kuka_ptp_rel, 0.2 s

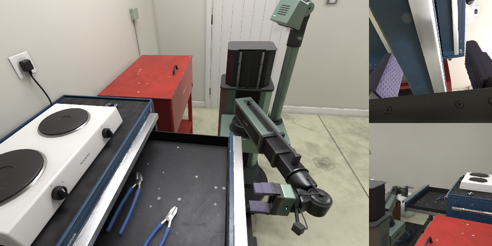R joints -20 69 63 -90 -105 0, 564 -2 823, 8 -100 0, 0 0 100, 84. Torso joints 353. Base. Camera 974 -125 1404, -79 -18 -59, -19 98 -5

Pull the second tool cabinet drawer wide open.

PTP_REL {A1 -3.57, A2 0.1, A3 0.2, A4 -0.02, A5 -0.01, A6 0.00}
GRIP(94.0)
